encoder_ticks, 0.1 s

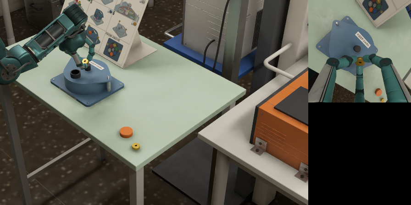R joints -9 11 103 40 -104 73, 481 138 1000, 38 9 -92, 50 -86 12, 18, tips 0 -16 151, 15 9 151, -16 9 152. Torso joints 843. Base. Camera -87 -1269 1979, 41 68 -61, 86 -51 1
1943,2172,3214,2498,864,2881,18,0,-16,151,15,9,151,-16,9,152,843,0,0,2048

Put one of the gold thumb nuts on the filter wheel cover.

1864,2270,3105,2501,812,2933,4,0,-3,144,-4,-4,138,4,-4,139,843,0,0,2048
